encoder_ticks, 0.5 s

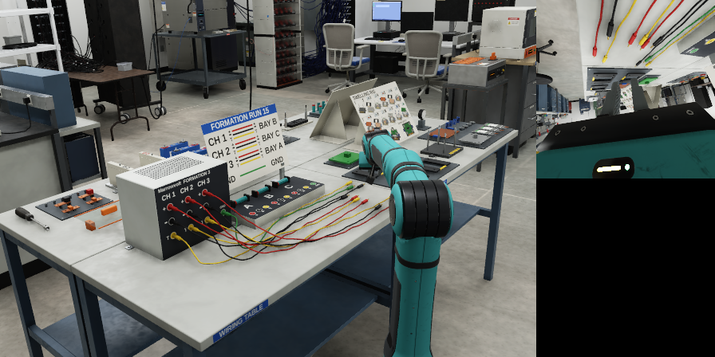R joints 58 -11 109 -9 35 13, 387 -553 153, 32 -67 -67, 91 42 0, 20. Camera -305 1071 795, 54 -77 -35, -83 -56 -5
2703,1918,3288,1943,2448,2194,20

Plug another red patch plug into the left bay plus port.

2681,2009,3309,1527,2525,2806,20
